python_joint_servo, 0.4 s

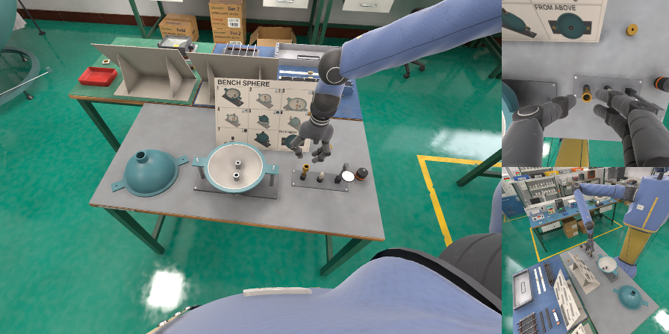R joints 108 51 -138 118 -54 -6 -99, 615 -357 150, 1 0 -100, -35 -94 0, 30, tips 0 -27 177, 15 25 178, -15 25 178. Torso joints 867. Head -13 55. Camera 127 -25 871, 55 -13 -82, -23 -97 0
arm.servo_j([1.880, 0.886, -2.409, 2.068, -0.951, -0.106, -1.720])
arm.gripper.move(0.030)
arm.move_thumb(0.000, -0.027, 0.177)
arm.move_index(0.015, 0.025, 0.178)
arm.move_middle(-0.015, 0.025, 0.178)
torso.move(0.867)
head.move(-0.233, 0.961)

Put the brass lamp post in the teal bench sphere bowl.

arm.servo_j([1.811, 0.914, -2.334, 2.053, -0.987, -0.128, -1.745])
arm.move_index(0.015, 0.026, 0.178)
arm.move_middle(-0.015, 0.026, 0.178)
